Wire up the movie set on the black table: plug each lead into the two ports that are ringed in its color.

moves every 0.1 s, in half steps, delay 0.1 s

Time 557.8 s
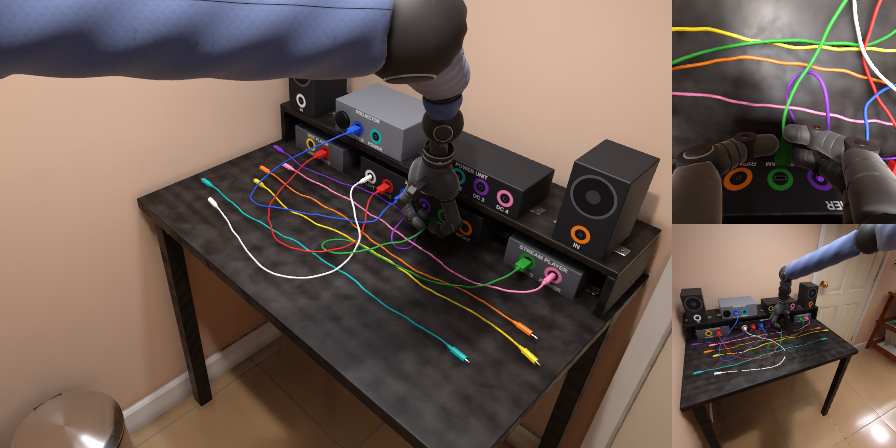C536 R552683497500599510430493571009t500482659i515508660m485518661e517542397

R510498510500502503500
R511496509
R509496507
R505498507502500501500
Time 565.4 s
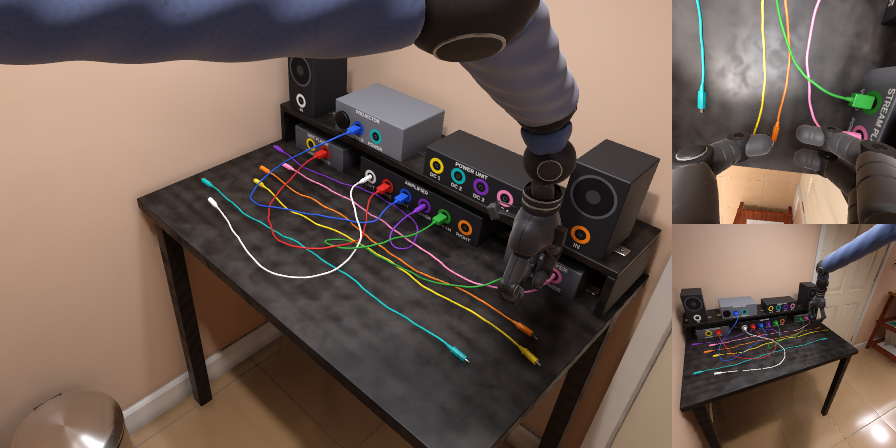C536 R587673434504600497571499570026t500475659i515523660m485524660e523524366

R514516466500522500500
R506522479500512500500
R499516492
R498506496
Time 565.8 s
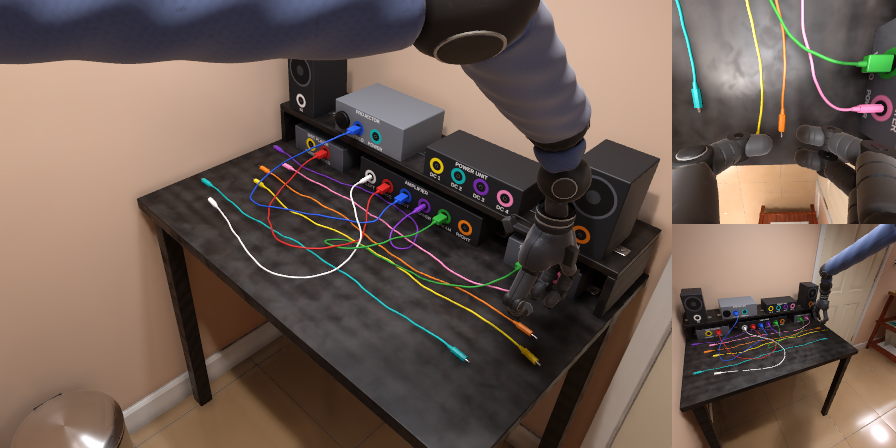C536 R590677429503600496579500562026t500475659i515523660m485524660e523525367

hold
hold
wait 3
R497496500
hold
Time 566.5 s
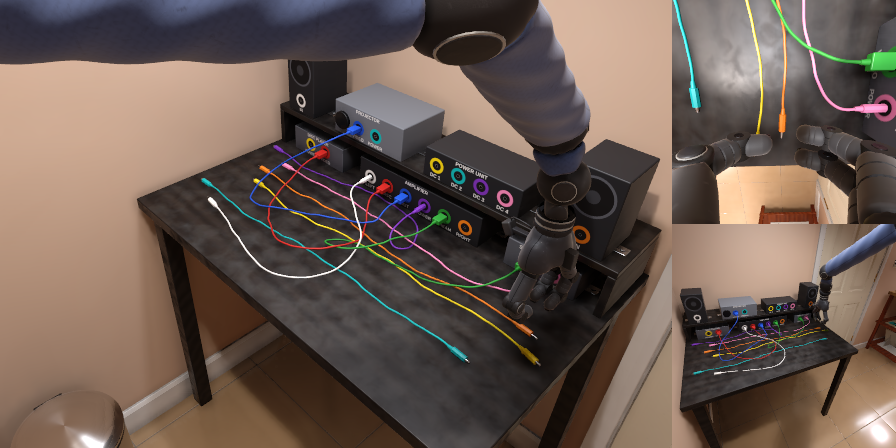C536 R590678429503600496578500562026t500475659i515523660m485524660e523525367

hold
R496500499i500499500m500499500
R492510501503500500500t500502499i500498499
R486522504504500501500t500509496i500492497m500492497
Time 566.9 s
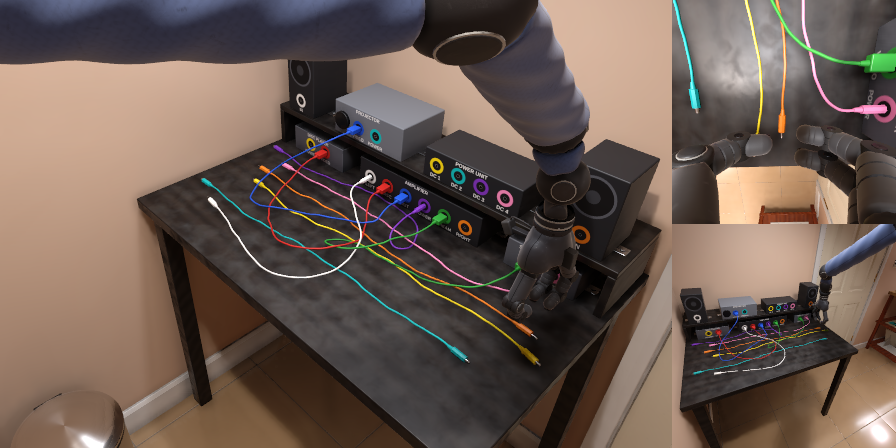C536 R589678430503600496578500562026t500475659i515523660m485523660e523525367

R483534505506500499500t500502499i500498499m500498499
R482544506507498501500t500509496i500492497m500492497
R488540503t500499502i500501502m500500502
R494528501503500500500t500504499i500496499m500496499
